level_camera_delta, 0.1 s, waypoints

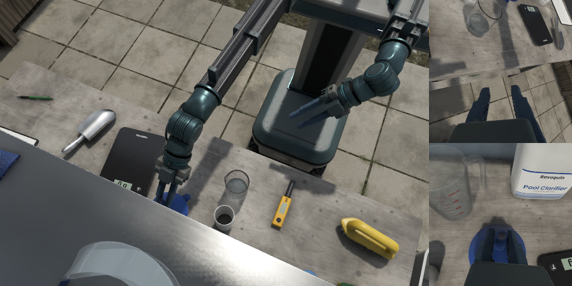R -172 855 205, -33 74 -59, -88 0 48, 17. L 206 839 444, -73 67 -10, -62 -61 49, 30. Camera 1003, -4 91 41, 100 4 0

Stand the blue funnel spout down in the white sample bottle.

R500475499502500499483 L500475500500500498500
